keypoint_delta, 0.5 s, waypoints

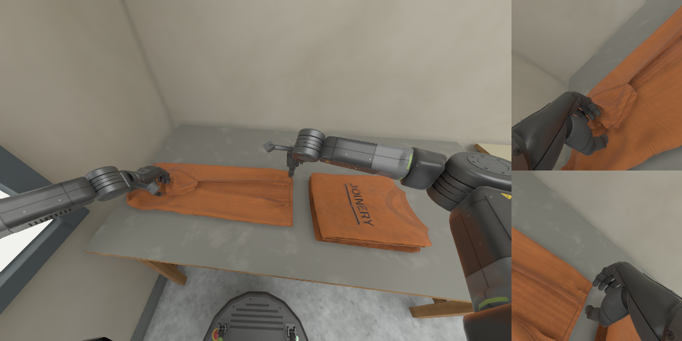R 133 471 453, 0 100 0, 11 0 99, 39, tips 15 20 124, 21 74 125, 4 74 125, -13 73 121, -27 76 109. L -357 521 403, -5 99 14, -15 13 -98, 38, tips 15 -20 125, 21 -73 126, 4 -73 125, -12 -74 122, -28 -75 109. Base. Head 2 44. Camera 578, 0 73 69, 100 0 0

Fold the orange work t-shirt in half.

R500500500501500505500500496t500500500i500500500m500500500r500500500l500500500 L497456518503498482488504484t500500500i500500500m500500500r500500500l500500500 B500500500 E499500
